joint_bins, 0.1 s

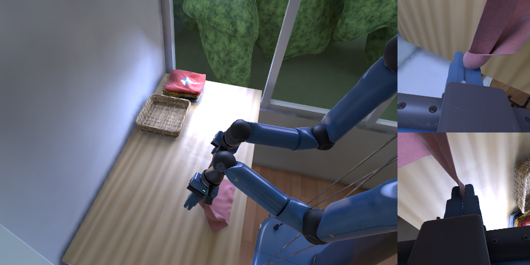R joints -24 12 95 -18 -91 -62, 551 -86 157, 37 -18 -91, 92 -9 39, 6. L joints -17 12 92 -28 -86 -77, 578 171 156, 40 36 -84, -91 10 -39, 5. Torso joints 767. Base. Camera 433 581 1036, 19 -63 -75, -95 -31 3

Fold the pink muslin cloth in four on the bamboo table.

128 128 128 128 128 128 0 128 128 128 128 128 128 1 128 128 128 128
